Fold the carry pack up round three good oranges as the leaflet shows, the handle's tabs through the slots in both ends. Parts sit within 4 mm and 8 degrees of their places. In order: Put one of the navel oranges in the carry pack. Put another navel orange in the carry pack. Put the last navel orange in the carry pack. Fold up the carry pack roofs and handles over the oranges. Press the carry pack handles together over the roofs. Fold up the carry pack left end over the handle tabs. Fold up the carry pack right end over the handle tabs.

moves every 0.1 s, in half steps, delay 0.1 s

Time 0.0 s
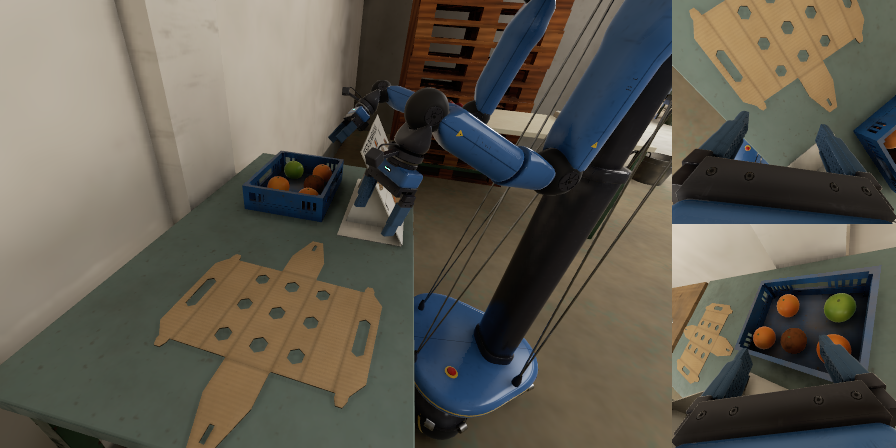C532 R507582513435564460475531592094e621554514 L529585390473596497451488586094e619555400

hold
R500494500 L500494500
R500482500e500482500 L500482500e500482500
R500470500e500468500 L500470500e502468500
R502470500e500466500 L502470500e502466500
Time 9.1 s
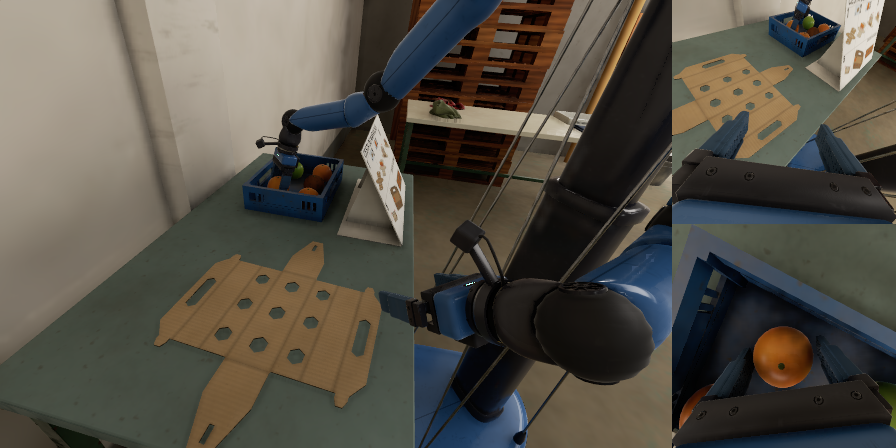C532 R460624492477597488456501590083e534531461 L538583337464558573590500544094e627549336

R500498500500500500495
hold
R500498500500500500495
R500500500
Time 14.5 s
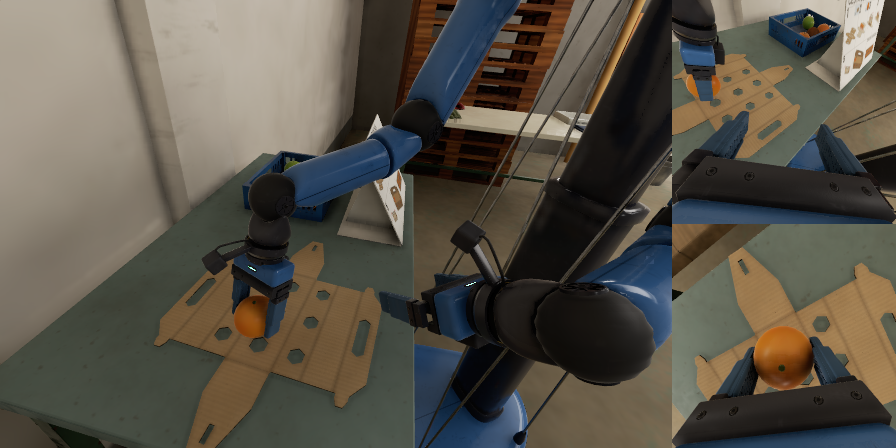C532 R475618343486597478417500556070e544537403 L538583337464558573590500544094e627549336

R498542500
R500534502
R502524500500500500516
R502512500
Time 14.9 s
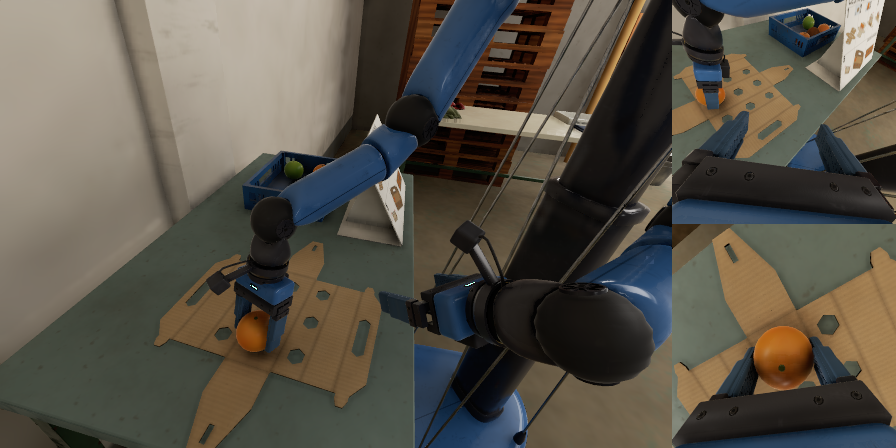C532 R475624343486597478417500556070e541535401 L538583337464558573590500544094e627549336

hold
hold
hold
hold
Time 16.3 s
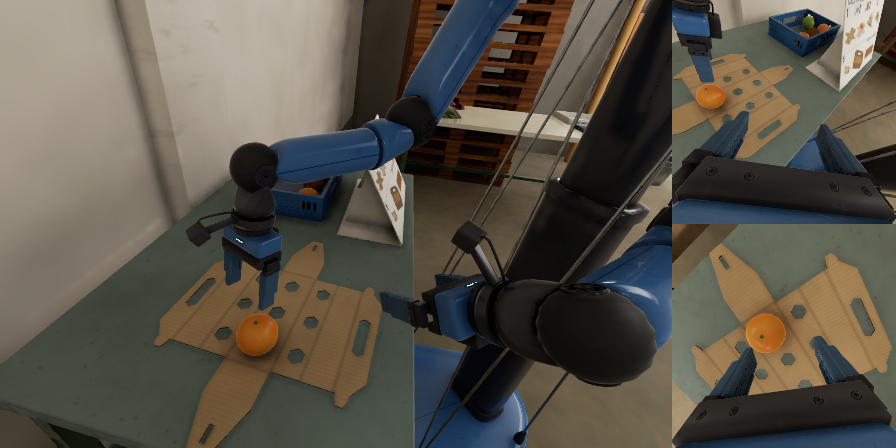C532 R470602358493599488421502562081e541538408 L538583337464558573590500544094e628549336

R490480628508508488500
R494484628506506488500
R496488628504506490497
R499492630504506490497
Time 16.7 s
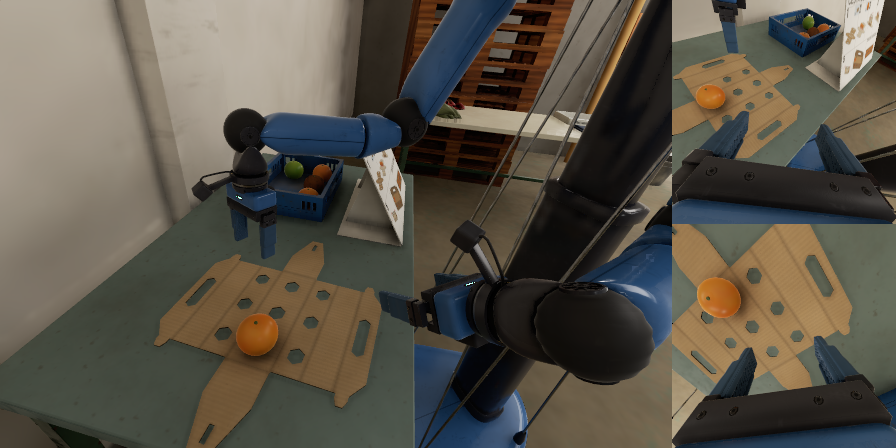C532 R467598389502600493425507566081e542540419 L538583337464558573590500544094e628549336

R501494630504504490500
R503494630504504490497
R505496630502506488500
R509496630502506488500
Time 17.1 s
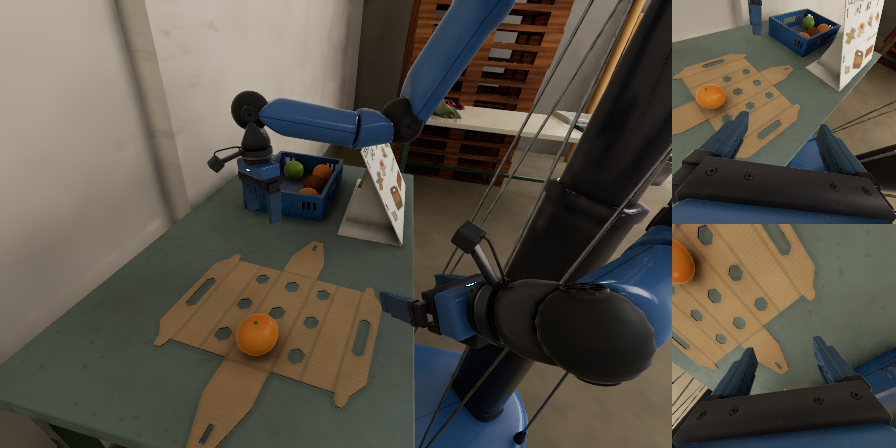C532 R467596417510599493429512569078e541541428 L538583337464558573590500544094e628549336

R513496630502504490500
R514498628500504490500
R518500625500506490500
R522502623500506488500
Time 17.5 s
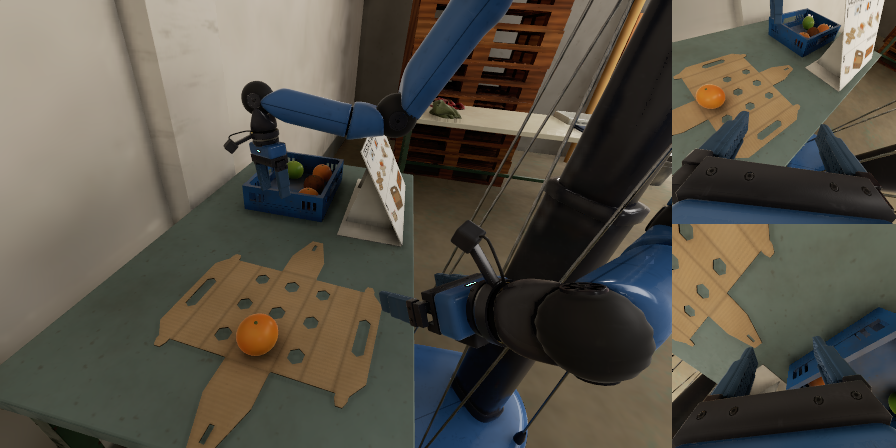C532 R470596442516598492432517571078e540540437 L538583337464558573590500544094e628549336

R526504623498508488500
R528506621496508488500
R534510609494508486500
R537512593492508486500
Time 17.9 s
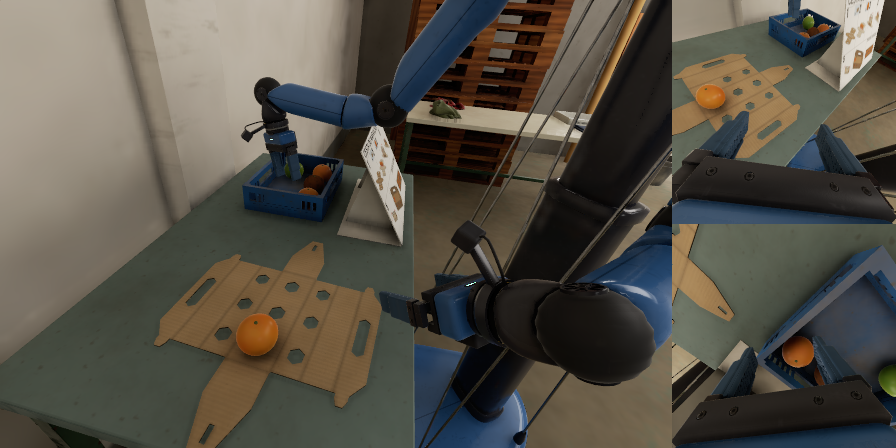C532 R477598471526596487439527575078e536536449 L538583337464558573590500544094e628549336

R536516563492510486500
R533516535492508488500
R522512513494506492500
R510506504
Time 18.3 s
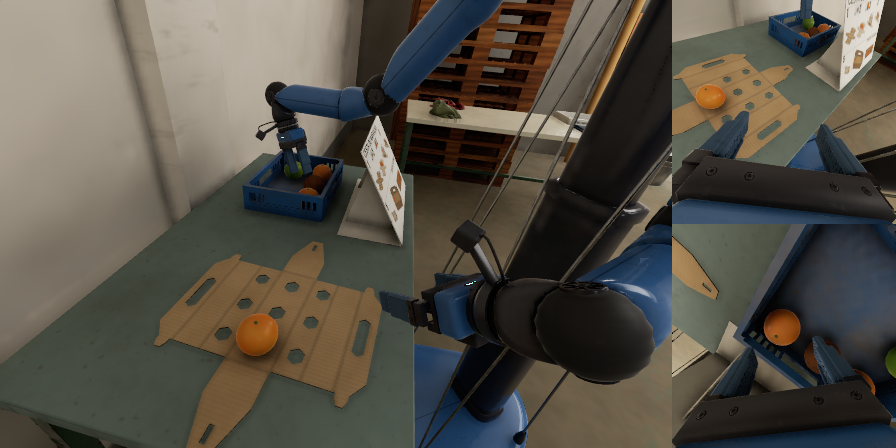C532 R484601480533592479447537576078e534533456 L538583337464558573590500544094e628549336

R502502500
R502500500500500500500
hold
hold
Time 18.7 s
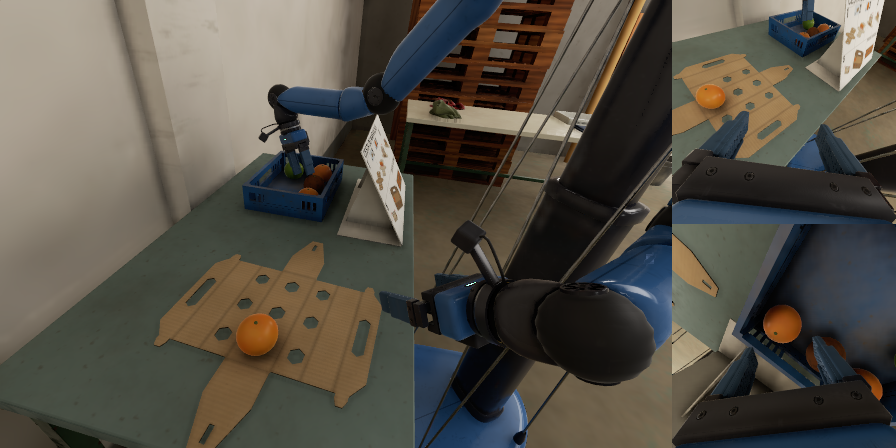C532 R484601480533592478447537576078e534533456 L538583337464558573590500544094e628549336

R506530490
R513562480
R517572475
R515568475500500500495
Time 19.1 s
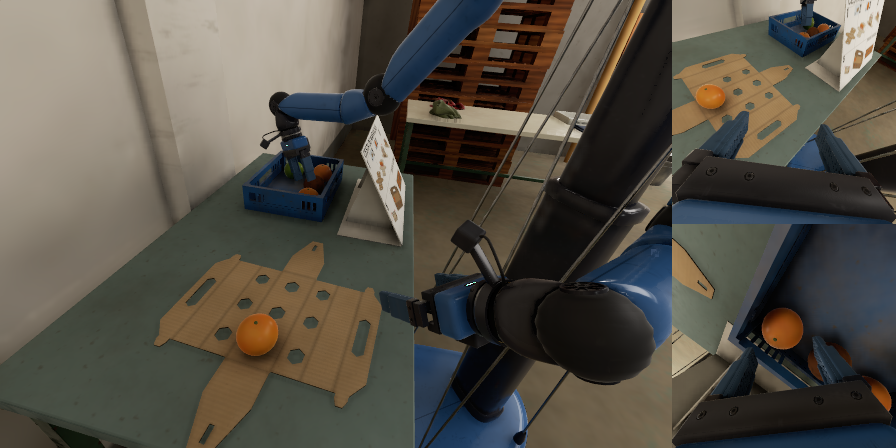C532 R486612477533592478447537576078e535534455 L538583337464558573590500544094e628549336

R513556482
R510538488500500500495
R506520494
R502506498
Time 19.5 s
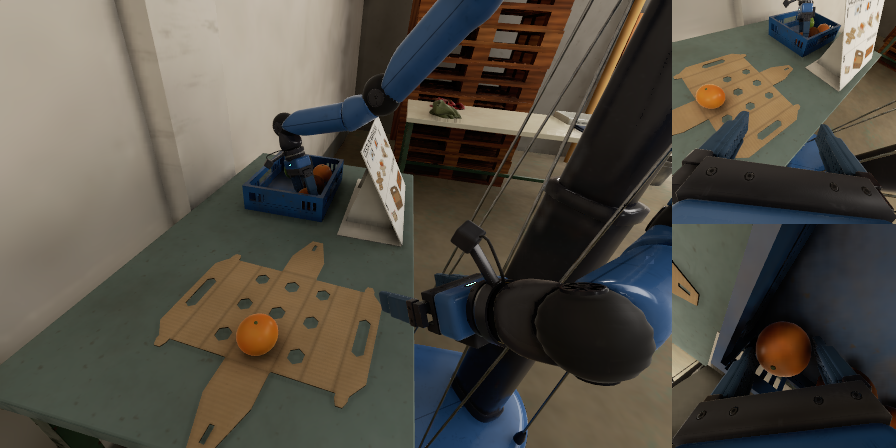C532 R488621474534592478447538576073e534533455 L538583337464558573590500544094e628549336

R500500500500500502495
hold
hold
R500498500500500500495
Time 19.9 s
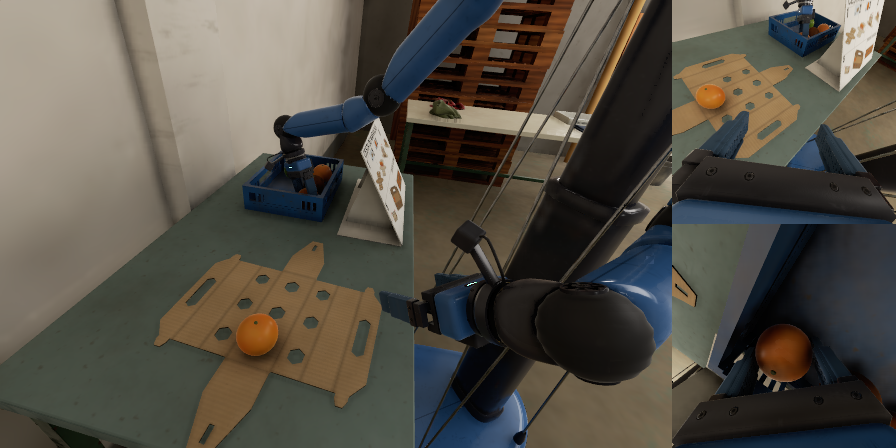C532 R488621474533592478447537576069e534534454 L538583337464558573590500544094e628549336

R500498500500500500495
R500498500500500500504
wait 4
R500498500500500500504
hold
hold
R494472508
R489446516
R485426525
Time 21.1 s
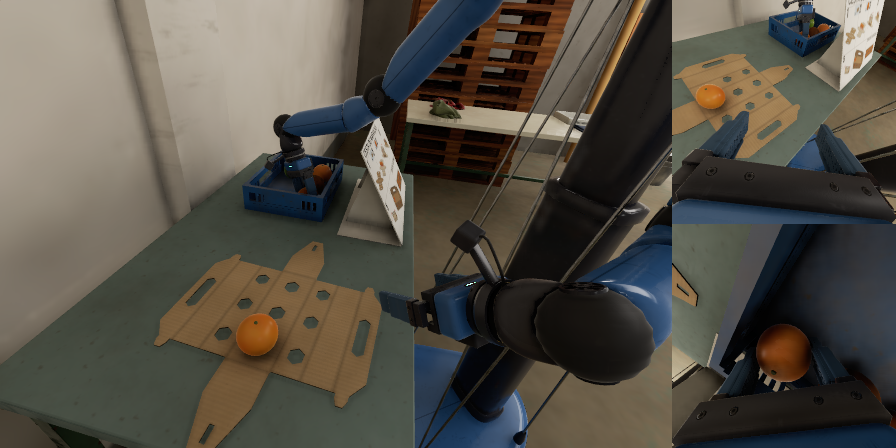C532 R487616476533592478447537576068e535534454 L538583337464558573590500544094e628549336

R483416527500498500500
R481418525506488510500
R483428517513476520500
R490448502517468527500
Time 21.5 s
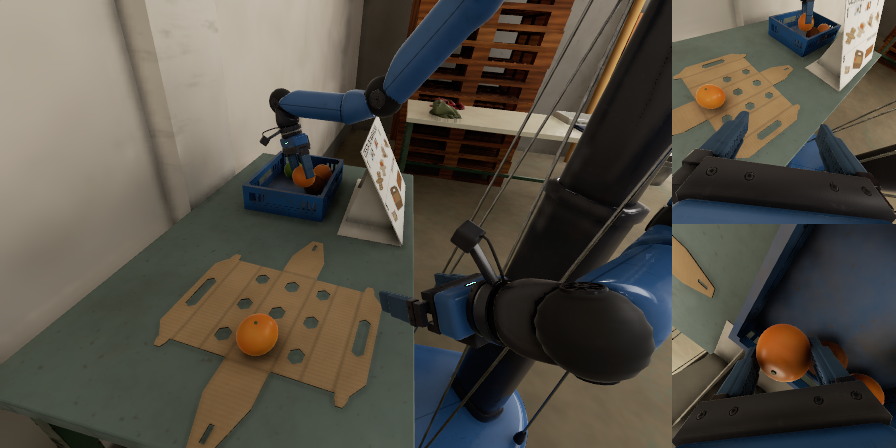C532 R483600481529594483440531574068e538537453 L538583337464558573590500544094e628549336

R494464494519460533500
R495472484523456531500
R495472476527454527500
R495472470529452525500
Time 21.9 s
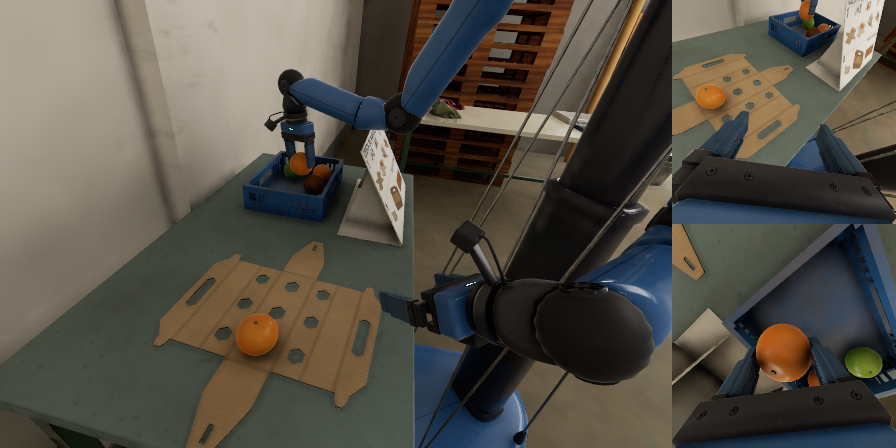C532 R482592479508600505416504554068e552544443 L538583337464558573590500544094e628549336

R495472464527452523500
R494472456527452521500
R494472448527452519500
R496472438527450517500
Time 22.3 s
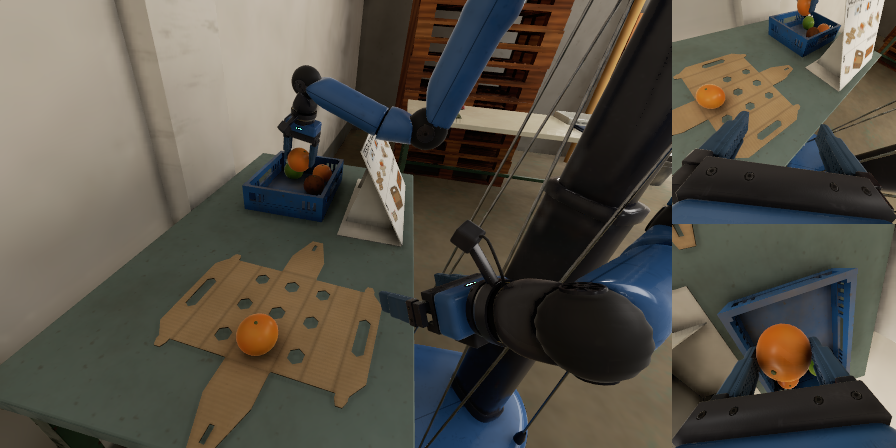C532 R480585468482595526403478513069e567549435 L538583337464558573590500544094e628549336

R498472430527448517500
R497474420525448515500
R497476412522448513500
R499480402522446511500
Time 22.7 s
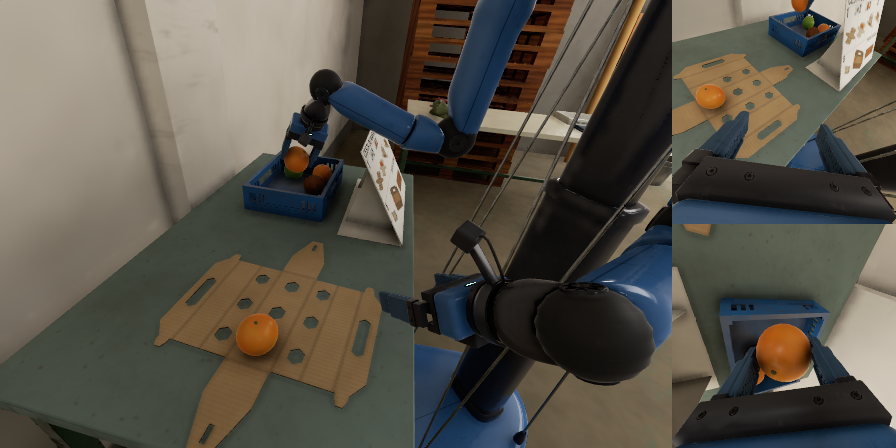C532 R480580453462587532408469475069e581550431 L538583337464558573590500544094e628549336

R498484392520444507500
R500488384518444503500
R502494380518444501500
R502500378518442497500
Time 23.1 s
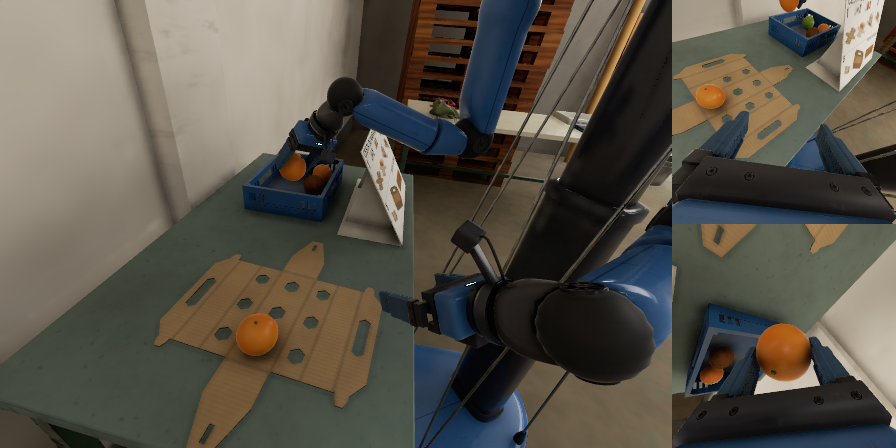C532 R480577426444579524433474431069e588550433 L538583337464558573590500544094e628549336

R504504376520442493500
R506510376522444489500
R506518380522446487500
R506524386523448485500
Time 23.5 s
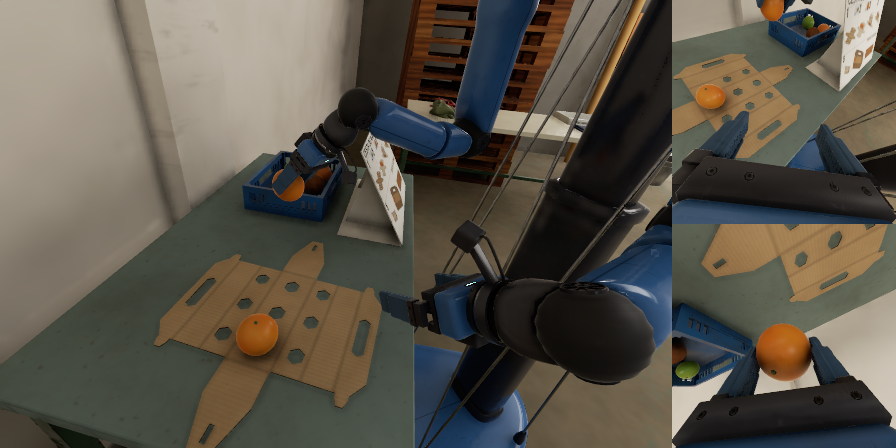C532 R481579402441580514463489408068e582550432 L538583337464558573590500544094e628549336

R506528392525450483500
R507532400527450481500
R507536408529450479500
R507542418529452479500
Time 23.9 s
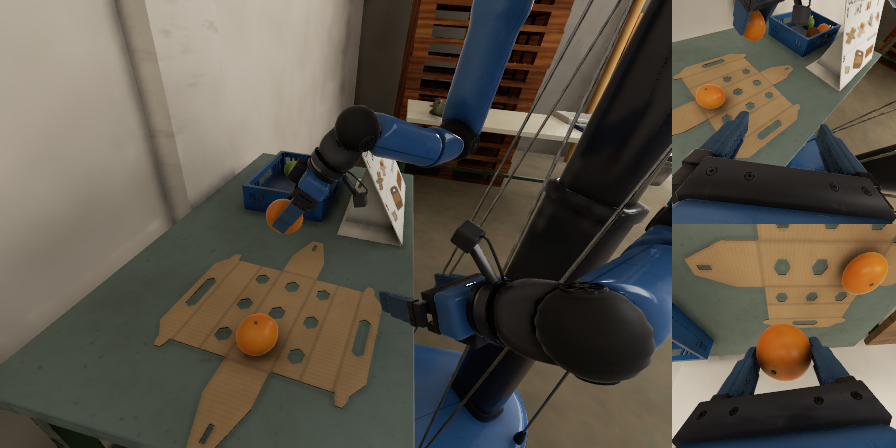C532 R483585379447584509501511401068e572549424 L538583337464558573590500544094e628549336

R507546428529452479500
R506550440529452479500
R506552450527452481500
R505552466523454483500
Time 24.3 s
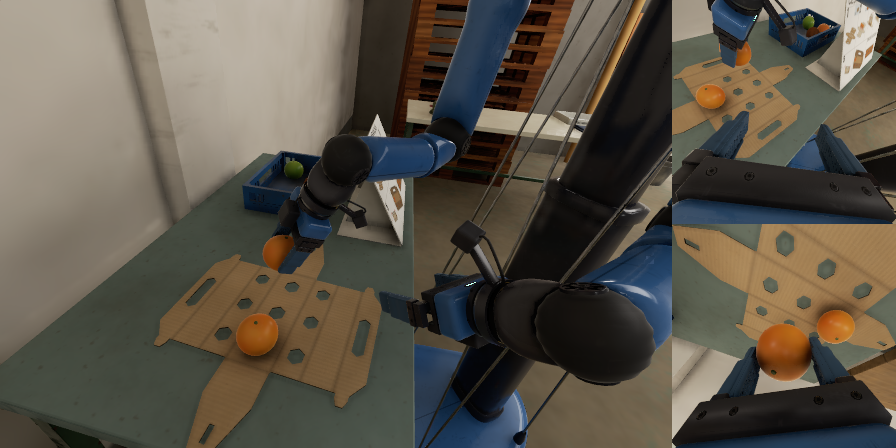C532 R484598363458590512543532416068e564547414 L538583337464558573590500544094e628549336

R505548478521460485500
R504538488516468489500
R502528494510476494500
R502516498506486496500
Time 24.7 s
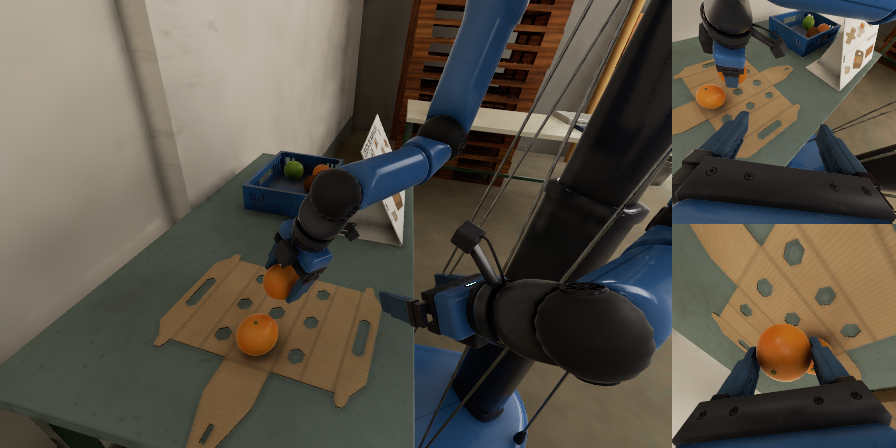C532 R485607360462592514564536433068e561545410 L538583337464558573590500544094e628549336

R502506498
hold
R500498500500500500500
hold
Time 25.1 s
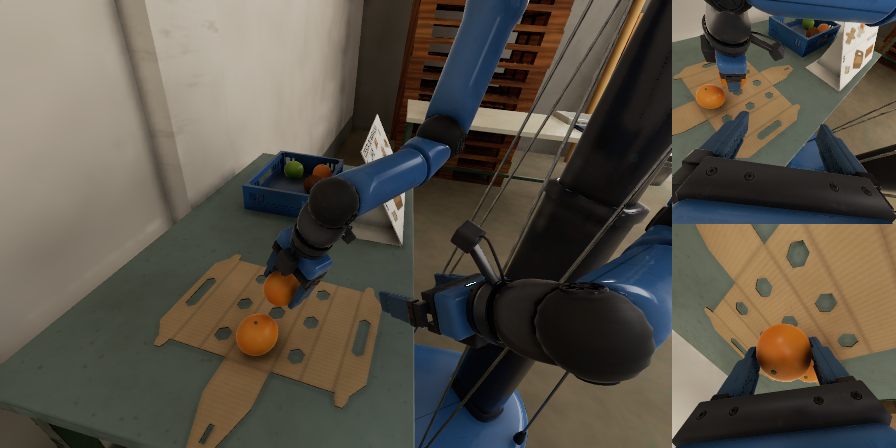C532 R485608359463592514568537436068e560545410 L538583337464558573590500544094e628549336

hold
R494524506
R486548514
R485550517
R486540510
